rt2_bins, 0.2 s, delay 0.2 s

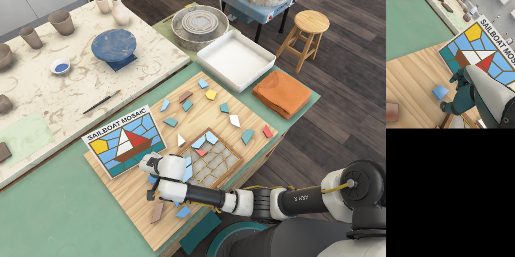R 534 -288 64, 1 -2 -100, 93 -38 2, 35, tips 16 12 125, 15 81 126, 6 44 74, -10 40 66, -21 39 59. Base. Camera 330 -31 924, 8 -48 -87, -99 -13 -1

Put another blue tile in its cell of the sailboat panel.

0 128 128 128 128 128 128 161 128 128 128 128 128 128 128 128 128 128 128 128 128 128 128 128 128 128
